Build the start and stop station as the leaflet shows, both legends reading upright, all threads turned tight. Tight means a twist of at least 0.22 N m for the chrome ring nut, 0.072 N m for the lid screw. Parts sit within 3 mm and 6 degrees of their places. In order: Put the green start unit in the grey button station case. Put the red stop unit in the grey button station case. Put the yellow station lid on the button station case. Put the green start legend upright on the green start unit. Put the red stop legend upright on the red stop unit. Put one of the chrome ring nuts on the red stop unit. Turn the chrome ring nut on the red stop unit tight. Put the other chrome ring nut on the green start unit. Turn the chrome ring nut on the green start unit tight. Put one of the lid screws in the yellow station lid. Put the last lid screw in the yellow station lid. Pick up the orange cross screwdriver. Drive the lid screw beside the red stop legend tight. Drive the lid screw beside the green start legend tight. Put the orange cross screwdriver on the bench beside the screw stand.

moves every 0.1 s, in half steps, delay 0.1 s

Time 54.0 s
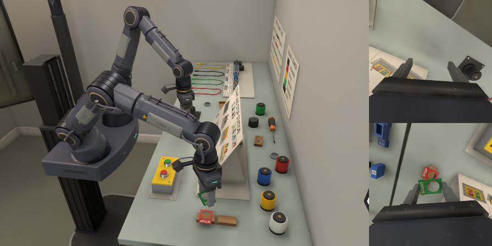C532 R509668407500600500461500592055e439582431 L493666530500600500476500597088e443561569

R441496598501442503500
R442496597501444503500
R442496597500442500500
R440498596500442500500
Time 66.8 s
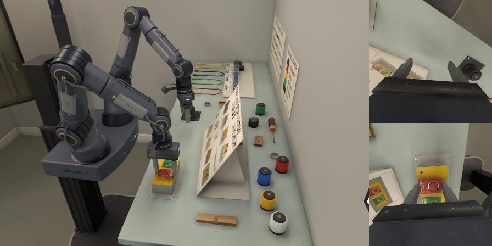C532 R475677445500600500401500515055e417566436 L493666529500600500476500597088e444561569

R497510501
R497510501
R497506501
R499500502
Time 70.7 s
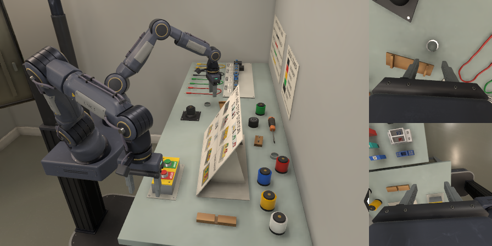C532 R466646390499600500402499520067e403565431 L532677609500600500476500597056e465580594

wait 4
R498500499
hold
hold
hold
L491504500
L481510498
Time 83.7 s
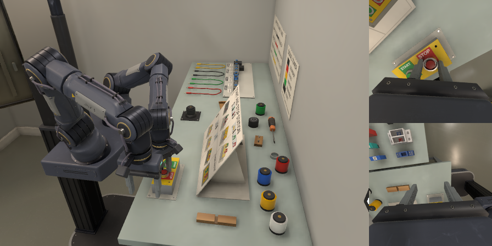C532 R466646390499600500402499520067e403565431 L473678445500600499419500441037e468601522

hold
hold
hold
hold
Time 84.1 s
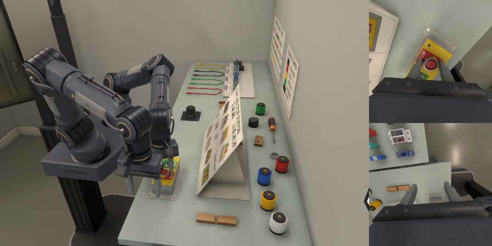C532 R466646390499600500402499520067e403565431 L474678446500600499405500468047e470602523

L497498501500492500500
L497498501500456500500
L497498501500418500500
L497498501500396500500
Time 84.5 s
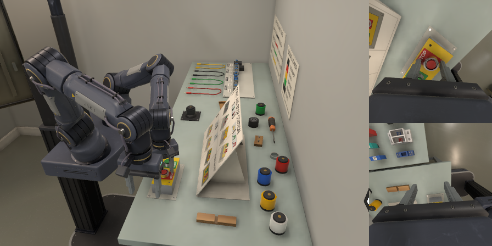C532 R466646390499600500402499520067e403565431 L473678446500600499410500457047e469602523

L497498501500392500500
L498498504500390500500e487488494
L498498504500388500500
L499500502500390500500
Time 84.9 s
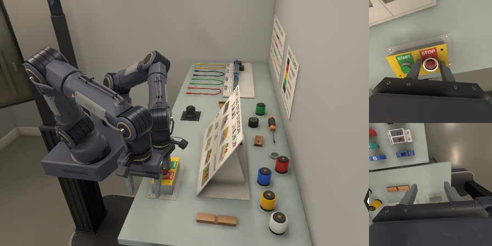C532 R466646390499600500402499520067e403565431 L473678446500600500464500407047e466598521

L499498502500390500500
L497498501500390500500
L499498502500388500500
L498498504500390500500
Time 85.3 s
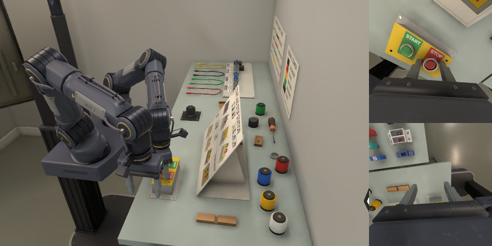C532 R466646390499600500402499520067e403565430 L473678446500600500541500409047e462595520

L498498504500392500500
L497498503500390500500
L499498502500390500500
L499498502500392500500
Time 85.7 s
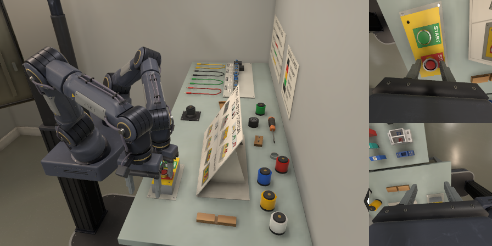C532 R466646390499600500402499520067e403565431 L473678446500600500594500465047e457592518

L499498502500390500500
L498498504500392500500
L497498503500390500500e483496490
L497500503500390500500
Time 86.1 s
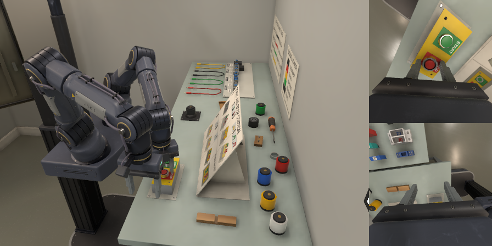C532 R466646390499600500402499520067e403565431 L473678446500600500591500541047e453590516

L499498502500390500500
L499498502500392500500
L499498502500390500500
L498498504500392500500
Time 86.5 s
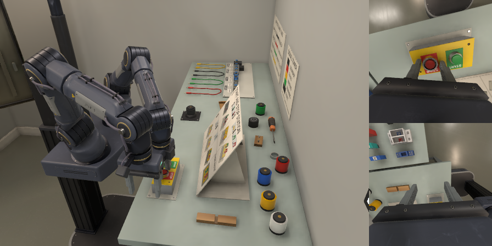C532 R466646390499600500402499520067e403565431 L473678446500600500535500594047e448588514

L499498502500392500500
L497498501500392500500
L497500501500390500500
L498500504500392500500
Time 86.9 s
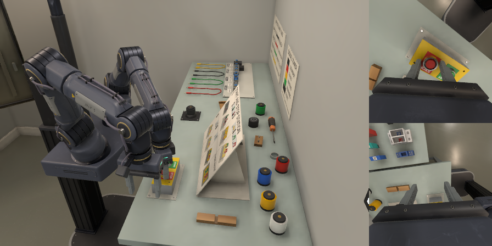C532 R466646390499600500402499520067e403565431 L473678446499600500459500591047e443588511

L498500504500392500500
L498498504500388500500
L497498501500390500500
L499498502500390500500
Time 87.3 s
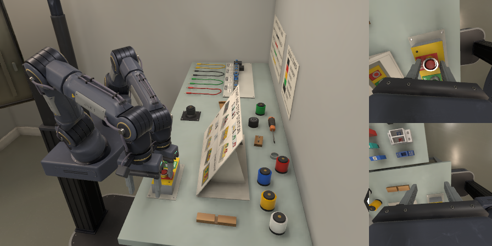C532 R466646390499600500402499520067e403565431 L473678446499600500406499535047e437588508

L499498502500398500500
L498498504500436500500
L498498504501474498500
L499498502
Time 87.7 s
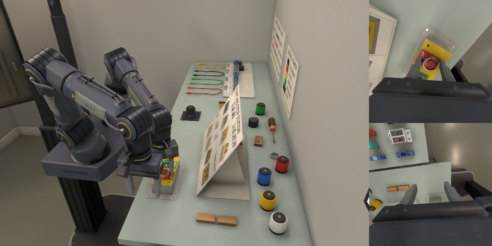C532 R466646390499600500402499520067e403565431 L473678446499600500405499470047e432588506

L499498502500500500460
L499498502500502500460
L499498502498500499460
L497498501498500499500
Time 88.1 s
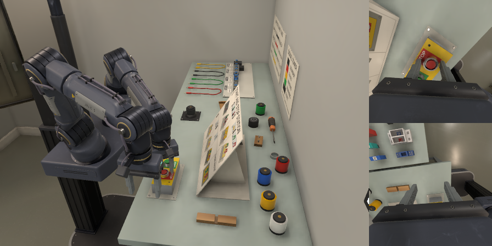C532 R466646390499600500402499520067e403565431 L473678446500600500405500468047e432588505

L498498504500500500463
hold
hold
hold
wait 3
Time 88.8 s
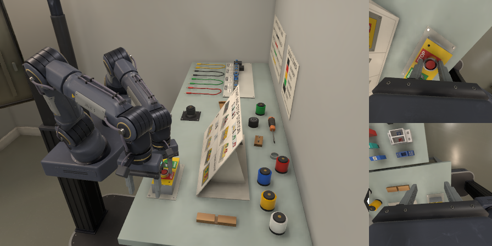C532 R466646390499600500402499520067e403565431 L473678446500600499405500468036e432588505

L499498502500546500500
L499498502500594500500
L498498504500616500500
L498498504500618500500
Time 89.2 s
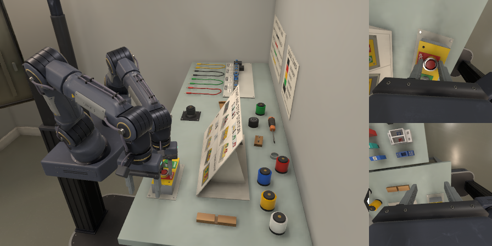C532 R466646390499600500402499520067e403565431 L473678445500600500400500509036e434588506

L498498504500616500500
L498498504500618500500
L498498504500616500500
L498498504500618500500
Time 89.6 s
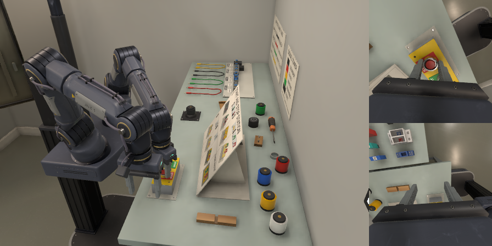C532 R466646390499600500402499520067e403565431 L473678445500600500440500580036e440587510

L498498504500616500500
L500498504500616500500
L500498504501618498500
L498498504501616498500
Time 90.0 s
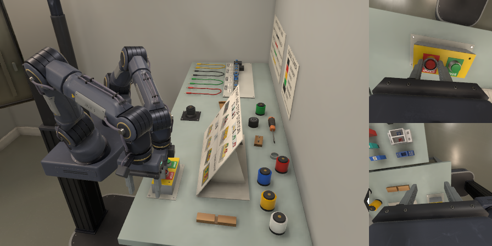C532 R466646390499600500402499520067e403565431 L473678445499600499519501598036e446588513

L498498504503618499500
L498498504503618499500
L500498504500618500500
L500498504500616500500
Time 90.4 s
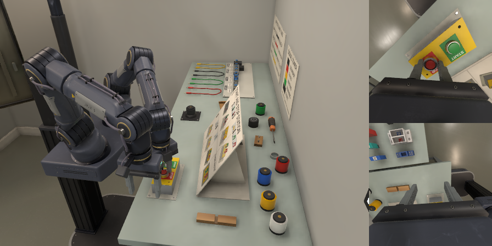C532 R466646390499600500402499520067e403565431 L473678445500600500586500551036e451590515

L500498504501614498500
L500500504501616498500
L501500503501616498500
L499500502501618498500
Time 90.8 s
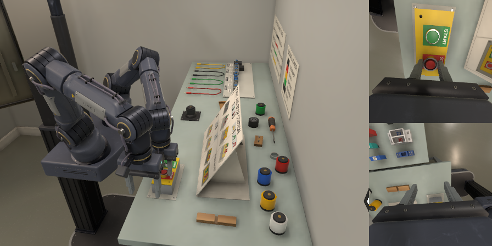C532 R466646390499600500402499520067e403565431 L473678446500600500596500472036e457592518

L499498502500618500500
L499498502498616499500e529520509
L499500502498618499500
L499500502498618499500
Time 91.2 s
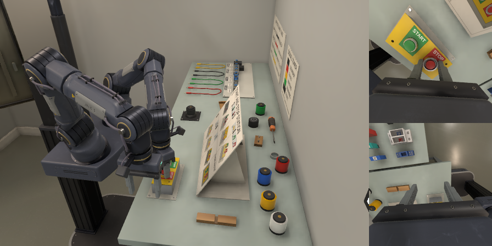C532 R466646390499600500402499520067e403565431 L473678446500600500544500410036e462595520

L499500502500618500500
L498500504500618500500
L498500504500618500500
L498500504500618500500
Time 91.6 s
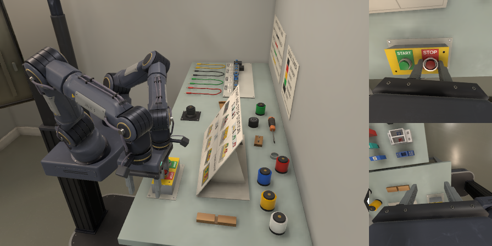C532 R466646390499600500402499520067e403565431 L473678445500600499462500408036e466598521

L498500504500616500500
L498498504500610500511
L498498504500570500500
hold
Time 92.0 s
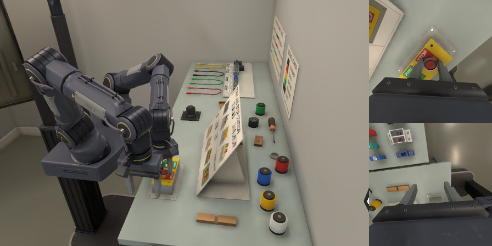C532 R466646390499600500402499520067e403565431 L473678445500600499408499461036e469602523

hold
hold
hold
L497500501501492498500
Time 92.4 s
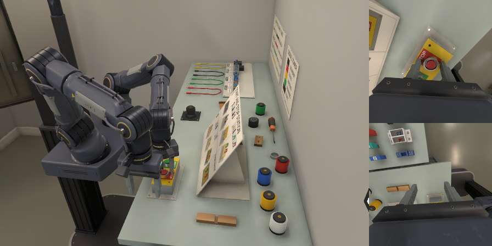C532 R466646390499600500402499520067e403565431 L473678446500600499406499466047e470602523

L497500501500456500500
L499498502500418500500
L499496502500394500500e489490495
L497498503500390500500
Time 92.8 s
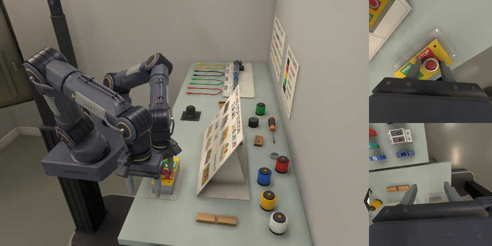C532 R466646390499600500402499520067e403565431 L473678446500600500426500433047e468601522

L498498504500392500500
L499498502500390500500
L499498502500392500500
L499498502500390500500
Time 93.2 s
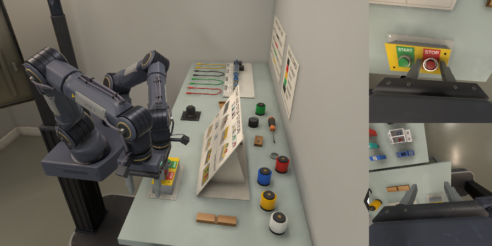C532 R466646390499600500402499520067e403565431 L473678446500600500495500400047e465598521

L498498504500390500500
L499498502500388500500
L498498504500392500500
L499498502500390500500
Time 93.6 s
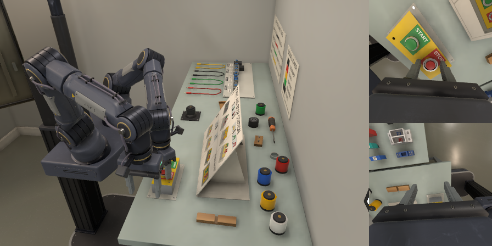C532 R466646390499600500402499520067e403565431 L473678446500600500567500426047e461594519

L497498503500390500500
L499498502500390500500
L498498504500390500500
L499498502500388500500e483494490
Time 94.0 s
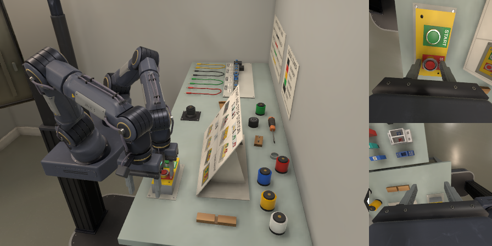C532 R466646390499600500402499520067e403565431 L473678446500600500600500495047e456592517

L497498503500390500500
L497500501500392500500
L497498503500390500500
L499498502500390500500
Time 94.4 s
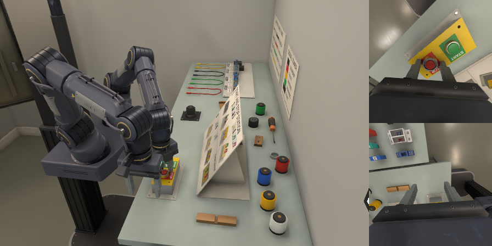C532 R466646390499600500402499520067e403565431 L473678446500600500574500567047e452590515

L499498502500390500500
L499498502500392500500
L498498504500388500500
L498500504500390500500
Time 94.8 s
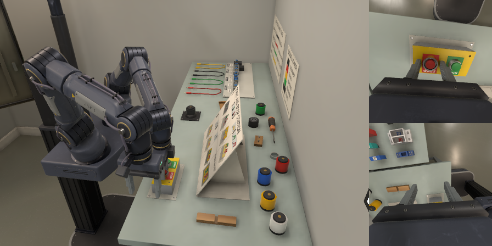C532 R466646390499600500402499520067e403565431 L473678446500600500504500600047e447588513

L497500503500392500500
L497498501500392500500
L499498502500392500500
L499498502500390500500
